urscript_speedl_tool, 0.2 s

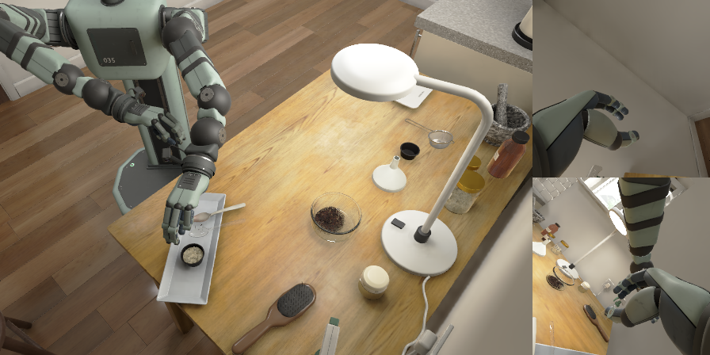R -206 643 648, 58 76 -30, 68 -65 -34, 24, tips 12 21 104, 19 57 105, 5 58 105, -9 34 55. L -165 640 395, -12 82 -56, 18 58 80, 30, tips 13 -18 105, 20 -61 105, 5 -61 105, -9 -34 56. Camera 898, 0 77 64, 100 0 0

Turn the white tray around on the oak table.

speedl(in_tool([0.001, -0.027, 0.030, 0.00, 0.00, 0.00]), a=5) # right
rq_move(180) # right
set_thumb([0.000, 0.000, 0.000]) # right
set_index([0.000, 0.000, 0.000]) # right
set_middle([0.000, 0.000, 0.000]) # right
set_ring([0.000, 0.000, 0.000]) # right
speedl(in_tool([0.000, 0.025, 0.031, 0.00, 0.00, 0.00]), a=5) # left
rq_move(160) # left
set_thumb([0.000, 0.000, 0.000]) # left
set_index([0.000, 0.000, 0.000]) # left
set_middle([0.000, 0.000, 0.000]) # left
set_ring([0.000, 0.000, 0.000]) # left
